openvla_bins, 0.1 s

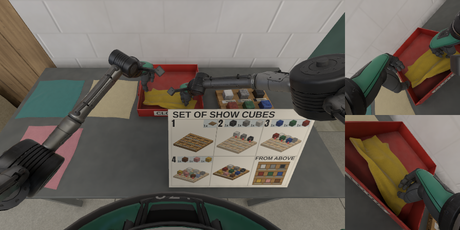R 61 -63 778, 3 63 78, -26 -75 61, 10, tips 15 34 125, 22 58 125, 4 60 125, -13 60 122, -28 62 109. L -100 -130 676, 0 53 85, -24 83 -51, 41, tips 15 -19 124, 21 -75 125, 4 -75 125, -13 -75 122, -28 -78 109. Base. Head 0 54. Camera 620, 0 -58 -82

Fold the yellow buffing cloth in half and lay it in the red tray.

126 126 125 128 128 128 26 128 128 128 128 128 128 128 128 128 128 128 128 128 128 128 128 128 128 128 128 128 110 128 128 128 128 128 128 128 128 128 128 128 128 128 128 128 128 128 128 128 128
